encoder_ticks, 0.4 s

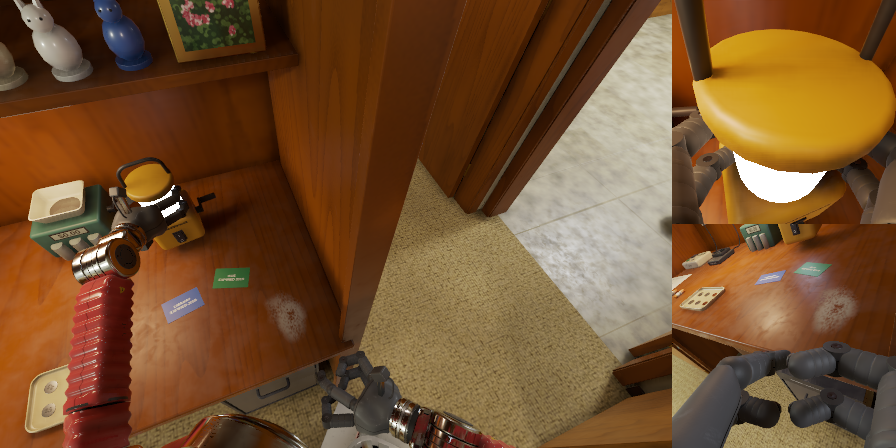R joints 26 11 -91 103 7 -25 129, 200 267 88, 10 92 -38, 92 -23 -32, 0, tips 0 0 147, 18 11 108, -18 11 108, -18 -11 108. L joints -20 31 48 92 -125 32 -104, 372 763 161, 81 43 -39, 51 -86 10, 70, tips 18 45 146, 18 -41 146, -18 -45 146, -18 42 146. Torso joints 514. Camera 84 213 756, 54 21 -81, 40 -91 3
2346,2170,1013,3219,2129,1766,3517,0,0,0,147,18,11,108,-18,11,108,-18,-11,108,1816,2395,2592,3096,626,2414,869,70,18,45,146,18,-41,146,-18,-45,146,-18,42,146,514

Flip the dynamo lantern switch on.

2346,2171,1013,3220,2128,1766,3517,0,0,0,146,18,11,108,-18,12,108,-18,-11,108,1871,2463,2551,2949,685,2357,815,55,18,11,139,19,9,124,-17,8,127,-17,-9,128,514
